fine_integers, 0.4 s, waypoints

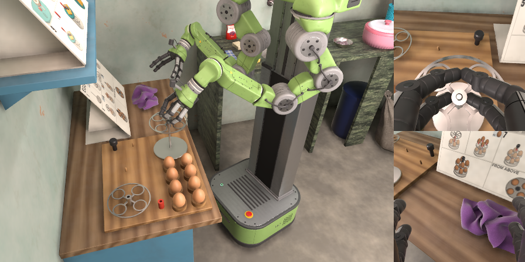R 359 -347 162, 81 21 -55, 25 -97 0, 126, tips 18 -74 147, 18 74 147, -18 74 147, -18 -74 147. L 531 -6 183, 70 -21 -69, -29 -96 0, 0, tips 18 7 143, 18 -5 142, -18 -15 145, -18 16 146. Base. Camera 930 852 884, -41 -65 -63, -84 54 -1
35886,-34682,16186,-26433,-3311,-14325,12610,1842,-7383,14668,1842,7364,14674,-1842,7365,14673,-1842,-7364,14674,53108,-630,18299,27574,-4084,11895,0,1842,745,14311,1842,-462,14200,-1842,-1505,14547,-1842,1553,14557,0,0,0

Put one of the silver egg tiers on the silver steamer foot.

35865,-34677,16198,-26430,-3316,-14341,12610,1842,-7381,14668,1842,7362,14674,-1842,7362,14675,-1842,-7362,14675,53045,-599,11329,27530,-3948,11909,0,1842,276,14035,1842,125,13943,-1842,161,13775,-1842,-218,13795,1,-55,-2
